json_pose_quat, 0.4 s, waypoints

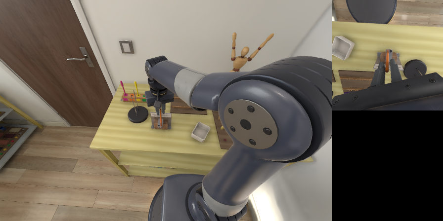R 386 212 213, -1 0 -100, -35 94 0, 15. Base. Head 4 50. Camera 17 159 662, 64 4 -76, 7 -100 0
{"arm": {"position": [0.386, 0.212, 0.213], "rotation": [0.003, 0.176, -0.984, 0.002], "gripper": 0.015}, "base": [0.000, 0.000, 0.000], "head": [0.070, 0.871]}

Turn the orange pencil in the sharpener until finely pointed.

{"arm": {"position": [0.387, 0.210, 0.212], "rotation": [0.000, 0.177, -0.984, 0.001]}, "head": [0.070, 0.868]}
